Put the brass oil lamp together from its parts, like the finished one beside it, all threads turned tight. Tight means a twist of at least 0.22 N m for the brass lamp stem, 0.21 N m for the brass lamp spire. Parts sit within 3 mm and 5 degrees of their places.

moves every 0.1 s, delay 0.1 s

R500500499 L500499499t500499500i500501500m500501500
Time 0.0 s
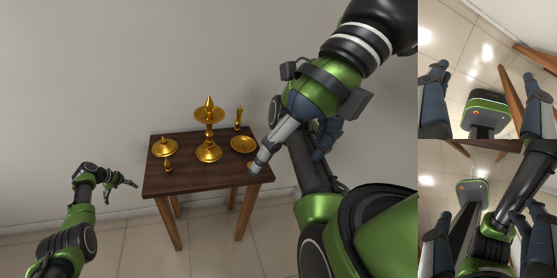C543 R535557300500600500593500537126t500425646i512574647m488564650e557572353 L387707371500600500583500556126t500575645i512426647m488426647e411631286

L498500497502500501500t500491500i500509500m500509500
L496500494504500502500t500488500i500512500m500512500
L492501488509501504500t500489500i500511500m500511500
R500499498 L488501483514501506500t500489500i500511500m500511500
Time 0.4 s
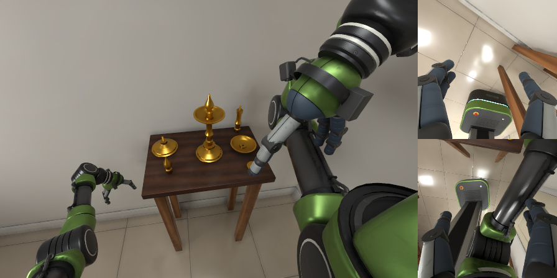C543 R535557300500600500593500537126t500425646i512574647m488574647e557573353 L386707370498600504583499556109t500564646i512438647m488438647e412634282

L485502475520500509500t500489500i500511500m500511500
L484501469524499513500t500489500i500511500m500511500
L484499462528498517500t500497500i500499500m500499500
L485496458530496520500t500493500i500505500m500505500
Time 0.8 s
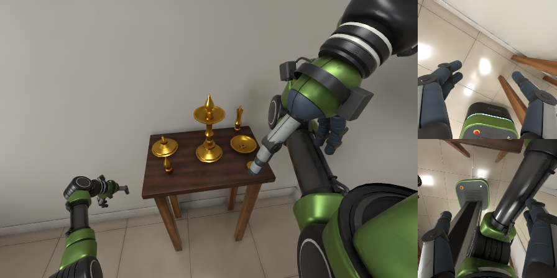C543 R535557300500600500593500537126t500425646i512574647m488574647e557573353 L381708362487596526583496556087t500552646i512448647m488448647e418651264

L485494454531495522500t500497500i500504500m500504500
L486492453530494523500t500496500i500504500m500504500
L487491454527493522500
L490491457523493521500t500489499i500508500m500508500
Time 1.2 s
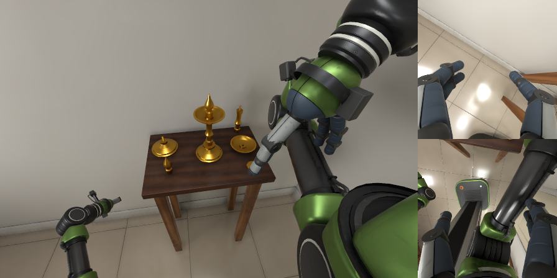C543 R535557300500600500593500537126t500425646i512574647m488574647e557573353 L376706350465577553581497559080t500548646i512451647m488451647e431662239

L491492463518493518500t500499500i500502500m500502500
L493493470514494515500t500494500i500506500m500506500
L495495479509495510500t500504500i500498500m500498500
L497497488506497506500
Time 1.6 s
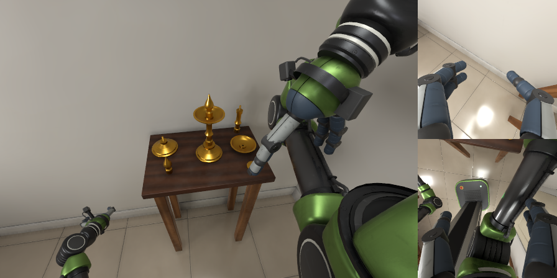C543 R535557300500600500593500537126t500425646i512574647m488574647e557573354 L373703340449560562577499564070t500543646i512456647m488456647e440665226

hold
L500499498501499501500t500502500
hold
hold
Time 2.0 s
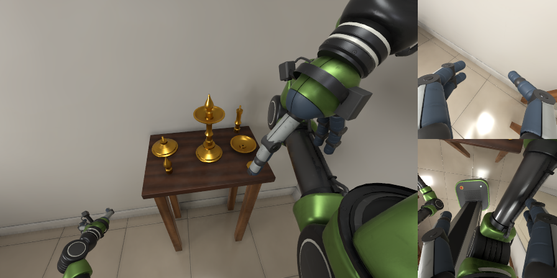C543 R535557300500600500593500537126t500425646i512574647m488574647e557573354 L373703339447557562576500565076t500547646i512454647m488454647e441665224

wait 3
R500499499 L500499500
R500495499e499497500 L500495500e499496501
R500488499e499490500 L500488500e499489501
R500479499e499481500 L500479499e500480501
